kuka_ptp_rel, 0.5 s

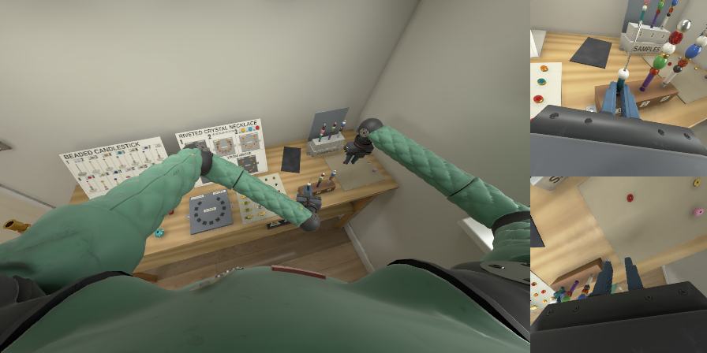R joints 27 58 -39 104 61 -89 32, 683 -458 148, 0 1 -100, 0 -100 -1, 23. L joints 61 1 -123 98 -16 -93 -63, 576 -239 70, 92 -20 -33, -21 -98 0, 10. Torso joints 900. Base. Camera 134 -10 847, 56 -2 -83, -4 -100 0

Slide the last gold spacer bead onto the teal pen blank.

R: PTP_REL {A1 1.18, A2 -1.46, A3 1.74, A4 -14.97, A5 0.37, A6 4.17, A7 1.55}
L: PTP_REL {A1 0.05, A2 0.04, A3 0.02, A4 0.13, A5 0.01, A6 -0.06, A7 -0.02}
L: GRIP(0.0)
